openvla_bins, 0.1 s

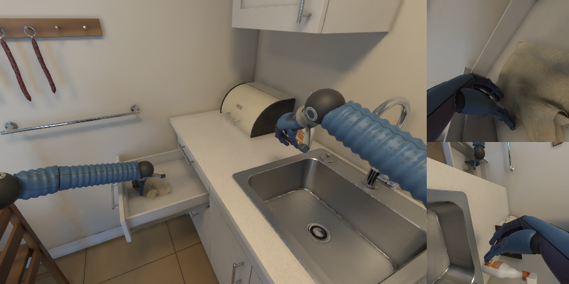R 274 4 714, 39 55 74, -67 -38 64, 18, tips 15 25 144, 23 58 142, 6 58 142, -11 58 138. L -404 262 1142, -23 86 46, 47 51 -72, 52, tips 15 -8 144, 23 -74 142, 6 -75 142, -11 -75 138. Camera 1457, 0 -86 -51

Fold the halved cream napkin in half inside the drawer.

128 128 128 128 128 128 38 128 128 128 128 128 128 128 128 128 128 128 128 128 129 129 128 128 128 114 128 128 128 128 128 128 128 128 128 128 128 128
